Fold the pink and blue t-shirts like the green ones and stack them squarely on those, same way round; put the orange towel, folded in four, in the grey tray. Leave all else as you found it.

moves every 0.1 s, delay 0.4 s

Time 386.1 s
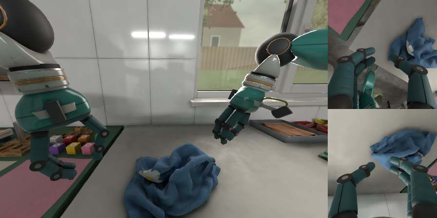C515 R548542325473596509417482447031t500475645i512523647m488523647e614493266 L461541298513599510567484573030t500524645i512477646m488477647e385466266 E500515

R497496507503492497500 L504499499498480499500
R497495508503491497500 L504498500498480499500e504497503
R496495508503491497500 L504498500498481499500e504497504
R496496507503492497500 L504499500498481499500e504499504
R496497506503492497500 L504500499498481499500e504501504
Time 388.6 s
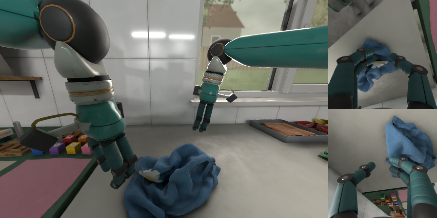C515 R532541344485598509480506402029t500476645i512523647m488523647e590489282 L477546296503600506411499546030t500524645i512477646m488477647e403472279 E500515

R491506506501491499500 L509506499499481499500
R491506505501491498500 L509506499498481500500e509504504
R490506505500492498500 L509506498498481500500e510503505
R490507506500492499500 L509506499499481500500
R490508506500492499500 L508507499499481500500
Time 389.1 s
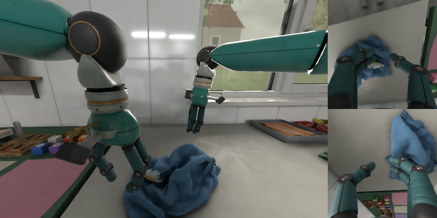C515 R527545347487599507497507400029t500476645i512523647m488523646e582489285 L482550295501600504401501512030t500524645i512477646m488477647e408476282 E500515

R491504506501492498500 L508505499499481500500
R492505505501493498500 L508505498498483500500
R493505504500495499500 L506505499498487500500
R495503503500496499500 L504504500499491499500
R497501501 L502502500500495499500
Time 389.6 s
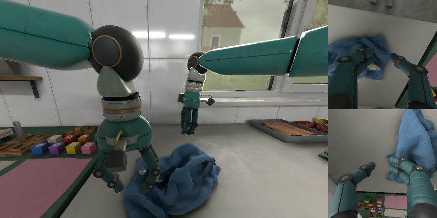C515 R522547350489599506511507401029t500476645i512523647m488523646e573489287 L486552294500600502402500479030t500524645i512477646m488477647e413478284 E500515

L501500500500498500500
R500501500
L500500500
hold
hold
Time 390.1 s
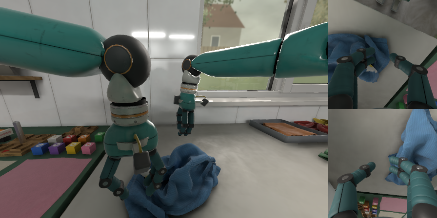C515 R520549351490599505517507402029t500476645i512523647m488523646e569489287 L488554294500600500407500464030t500524645i512477646m488477647e415480285 E500515

hold
R499500500
hold
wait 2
R499501499t500501500i500499500 L500501500501499500500t500499500i500501500m500502500
R498502498t500500501 L500502500t500495499i500504499m500505499
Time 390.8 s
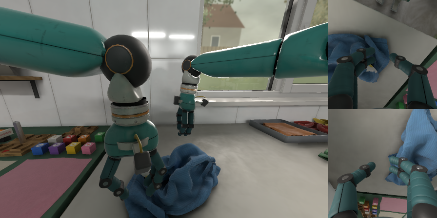C515 R520549351490599505517507402029t500476645i512523647m488523646e569490287 L488554294500600500406500465030t500524645i512477646m488477647e415480285 E500515

R497506496498500499500t500504499i500497499m500497499 L499504499500498499500t500498500i500502500m500502500
R495508495497500498500t500503500i500497500m500497500 L499505499500496498500t500492498i500506499m500506498
R492511493497500497500t500504499i500497500m500498500 L499507500501495497500t500499500i500500501m500501500
R491513492497500497500t500510497i500493498m500493498 L499508500502494497500t500493498i500505499m500506499
R490515491496500497500t500504500i500496500m500496500 L499509499502493497500t500500501i500502501m500501501
R491515491496501497500t500502501i500496501m500497501 L499510499502493497500t500498501i500504500m500503500
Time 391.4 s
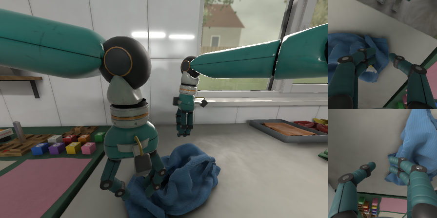C515 R519551350491600503517505402026t500478645i512521646m488521646e567490287 L488555294501600500407501462024t500521645i512479646m488480646e414482284 E500515

R491514490496501496500t500501502i500498501m500498501 L498510499502494497500t500498502i500504501m500503501
R491515490496500496500t500503501i500496501m500496501 L498509500502494497500t500497501i500505500m500504500
R490515491496500497500t500504500i500495500m500495500 L499509500502493496500t500495500i500505500m500504500
R491516492496501497500t500505500i500495500m500495500 L499511500501493496500t500494500i500506500m500505500
R494518494t500505500i500494500m500494500 L499515500501496498500t500495500i500505500m500504500
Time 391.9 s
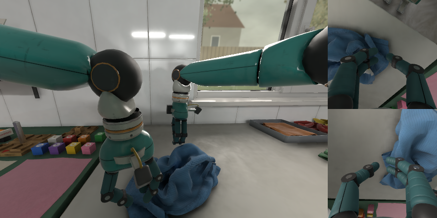C515 R514559344497600496516496401014t500485645i512515647m488516647e559493287 L487560294507600504413508451014t500516645i512484647m488485646e411485282 E500515

R497519497499500499500t500505500i500495500m500495500 L500519500t500495500i500505500m500505500e502508499
R500519499t500505500i500494500m500495500 L501519499t500495500i500505500m500505500
R500515500t500505500i500494500m500494500 L500515500i500504500m500505500
R500511500t500505500i500494500m500494500 L499510500t500493497i500506498m500505498
R499507500t500505500m500494500 L500506500t500484491i500513493m500512494
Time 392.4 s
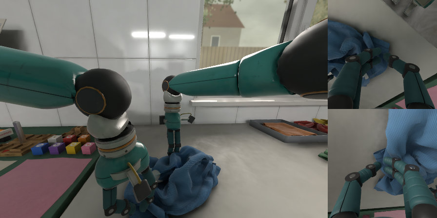C515 R510568341501600490515490402000t500492646i512508647m488509647e550497285 L487568294511599507419513443000t500509646i512492647m488491647e409490281 E500515

Rt500510495i500491496m500492496 Lt500476485i500520489m500519490
Rt500515492i500488494m500489494 Lt500478486
R501505500499500500500t500509494i500494496m500494496 L500500501501500498500t500487491i500510494m500511494
R501504499497500500500t500501498i500500499m500500499 L501499502502500496500t500500499i500500499m500501499
R501503498496500500500t500487501i500513501m500513501 L502499503503500496500t500515503i500486502m500489502
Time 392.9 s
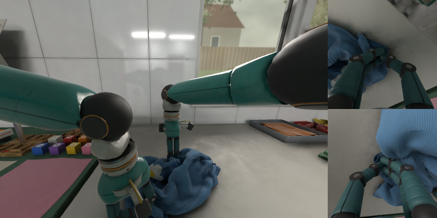C515 R510572341502600490515490402000t500496646i512502647m488503647e546499284 L487573294511599508418513444000t500501643i512499645m488497645e409493281 E500515

R501503497497500499500t500494501i500507502m500507501 L502499503503500497500t500510503i500491503m500493502
R501502496t500485502i500517503m500516502 L503499502t500518502i500485502m500486501
R501501496t500489502i500513503m500511502 L503500502t500511502i500495501m500495500
R502502496501500500500t500480501i500521502m500520502 L503500503499500501500t500518502i500490500m500490500
R502502496502500501500t500486501i500513500m500513501 L502501503498500503500t500514502i500495500m500496500
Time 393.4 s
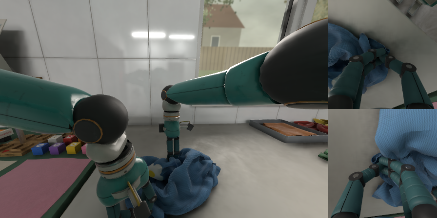C515 R510573340502599486515486402000t500494644i512504644m488505645e542498284 L488573294515598511419519444000t500506643i512494645m488493646e407494279 E500515

R501502497503500501500t500480501i500516499m500519501e523502503 L502502502497500505500t500517501i500492500m500492500
R501503497505500501500t500483501m500515501e523501502 L502503502496500506500t500515501
R501503498507500501500t500485501m500511500 L502504502494500508500
R502503498508501501500t500500501i500498500m500498500 L501504501493500509500t500509502
R501504498506501501500t500516497i500487498m500486498 L501504500495500507500t500500501i500504499m500502500
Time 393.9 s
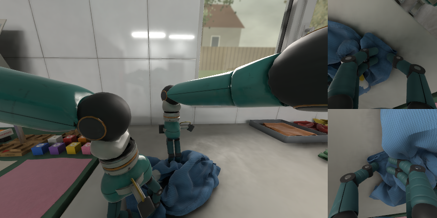C515 R510573338502599488515488402025t500480644i512523647m488521646e551499285 L489572296514599510419517444022t500521644i512482647m488482646e410493281 E500515

R501504499504500501500t500528492i500480496m500478495 L500504500497500505500t500489498i500509497m500508498
R501504500503500501500t500526490i500480495m500478494 L499503500498500503500t500480495i500514496m500513497
Rt500515495i500487497m500486497 Lt500481494i500512496m500512496
Rt500504500i500495500m500495500 Lt500490498i500507499m500507499
Rt500501502i500499501m500497501 Lt500498501
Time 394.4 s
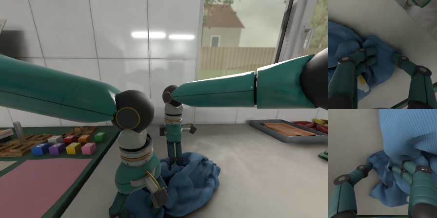C515 R510573337500600500515500401018t500485642i512519644m488519644e561501285 L490573296501600500418501443029t500527645i512482645m488481645e419493284 E500515

Rt500497502i500501501m500500501 L500501500t500503502i500498502m500498502
Rt500491504i500506503m500505503 Lt500508503i500491503m500492503
Rt500487504i500509503m500508503 Lt500510504i500487504m500488504
Rt500488503i500509503m500509503 Lt500509504i500488503m500487504
Ri500509503m500510503 Lt500507502i500489502m500488503
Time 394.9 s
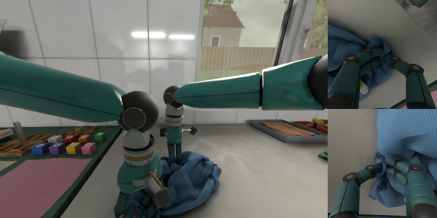C515 R510573337500600501515501401003t500492641i512512643m488512643e562501285 L490573296499600500418499443002t500511641i512492643m488492643e419493284 E500515

Rt500498501i500508503m500510503 L500503501t500506502m500489503
Ri500508502m500510503 Li500493501
Rt500502500i500504501m500504502 Lt500502501i500497501m500495502
R500505499t500505499i500498500m500499501 Lt500495498i500504499m500501500
Rt500509497i500494499m500495500 Lt500489496i500509498m500506499
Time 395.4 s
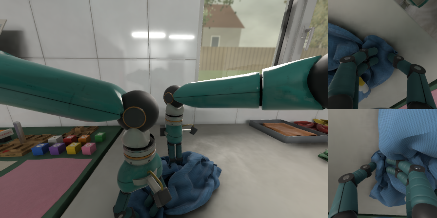C515 R510573338499600501515501401023t500478645i512518646m488517645e562501285 L490573296500600500418499443023t500521645i512480646m488482645e420493284 E500515

Rt500510496i500492498m500493499 Lt500485494i500512496m500510497
Rt500506498i500494499m500495500 Lt500489496i500509497m500508498
Lt500493498i500507498m500506499
L500501500t500497500i500504500
Rt500503499i500498500m500498500 Lt500496500i500504500m500504500
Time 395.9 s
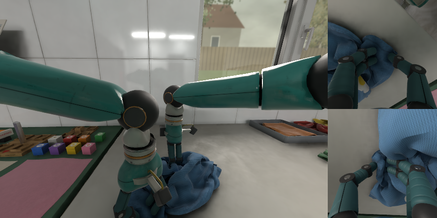C515 R510573337499600501515501401011t500486643i512514645m488514644e562501285 L490573296500600500418500443011t500513642i512485645m488486644e419493284 E500515

Rt500509497i500494499m500494499 Lt500495499i500505500m500505500
Rt500512495i500491497m500492497 L500501501t500492497i500507498m500507499
Rt500518491i500486494m500487495 L501501501t500485492i500513494m500513495
Rt500518491i500485494m500486495 Lt500484491i500514494m500514494
Rm500486495 Lt500484491
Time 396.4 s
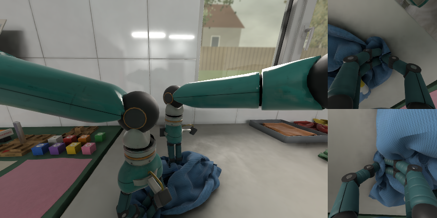C515 R510573337499600501515501401005t500489643i512510644m488510644e562501285 L490573296499600500418499443000t500507641i512491644m488491643e420493284 E500515

Rt500518490
Rt500519490i500486494m500486494 Lt500483491
Lm500514494
Li500514494
Rm500485494
hold
Lt500483490
hold
Ri500485494 Lm500515493
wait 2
R502501501i500485493 L499500501
R502499501t500520489 L499497501500502500500
R503494501 L498493502500504500500
R504488501501501500500 L497488502500506500500i500515493
R504482501501501501500 L496483502501508500500t500482490
